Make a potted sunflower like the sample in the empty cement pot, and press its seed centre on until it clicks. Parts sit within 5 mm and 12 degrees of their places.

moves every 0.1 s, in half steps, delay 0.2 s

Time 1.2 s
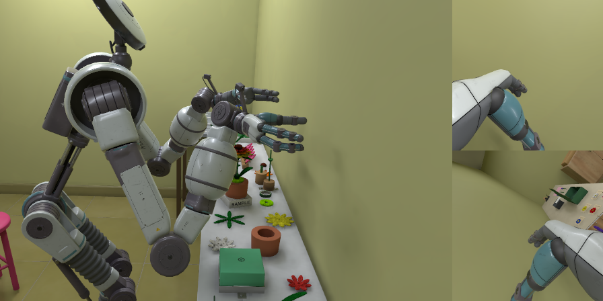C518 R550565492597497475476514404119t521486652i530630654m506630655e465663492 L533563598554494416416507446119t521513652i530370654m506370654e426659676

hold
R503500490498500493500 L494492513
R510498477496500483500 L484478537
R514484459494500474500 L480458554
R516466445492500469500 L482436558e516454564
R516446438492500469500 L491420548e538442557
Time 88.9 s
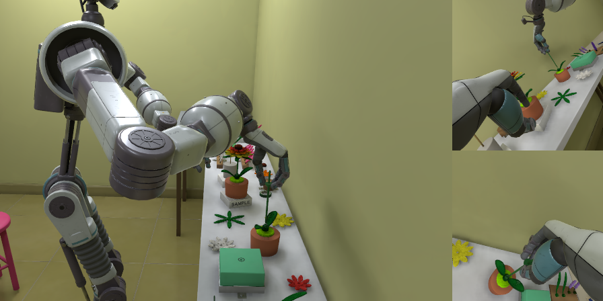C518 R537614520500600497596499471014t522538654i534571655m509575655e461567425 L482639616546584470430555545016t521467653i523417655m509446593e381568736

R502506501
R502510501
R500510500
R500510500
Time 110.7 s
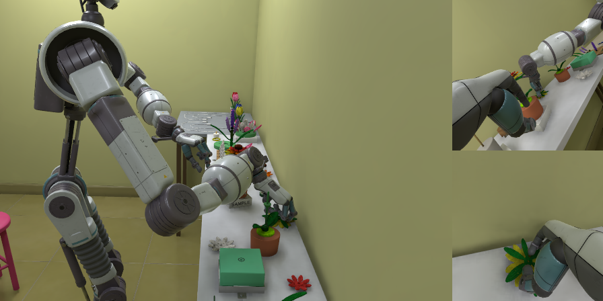C518 R556671567511599513576501435014t524533633i526581636m509555586e469620479 L482639616546584470430555545016t521467653i523417655m509446593e381568736

hold
hold
hold
hold
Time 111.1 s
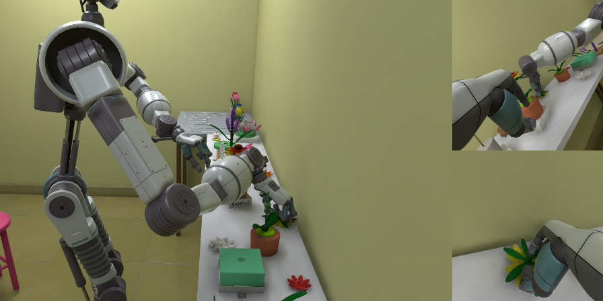C518 R556671567511599513576501435014t524533633i526581636m509555586e468620479 L482639616546584470430555545016t521467653i523417655m509446593e381568736

hold
hold
hold
R501502498
hold
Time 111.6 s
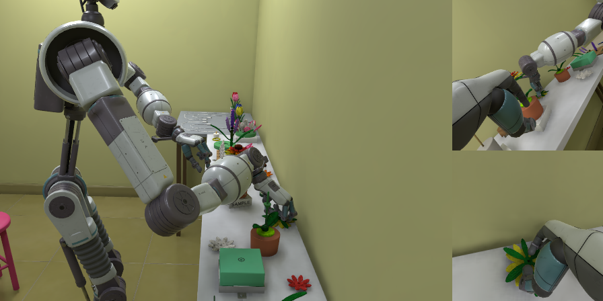C518 R556671567511599513576501435014t524533633i526581636m509555586e468620479 L482639617546584470430555545016t521467653i523417655m509446593e381568736

R500502500
hold
hold
hold
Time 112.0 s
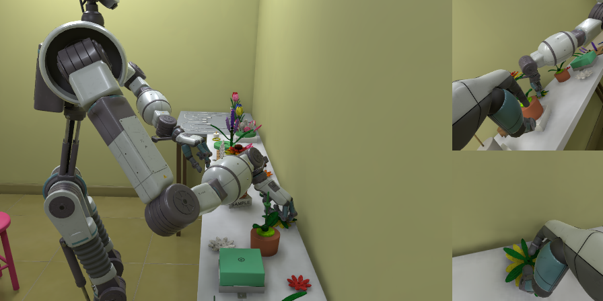C518 R556672567511599513576501435014t524533633i526581636m509555586e468620479 L482639617546584470430555545016t521467653i523417655m509446593e381568736

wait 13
R500500500500502500500
R500498500
R500486500
R500474500500500497500
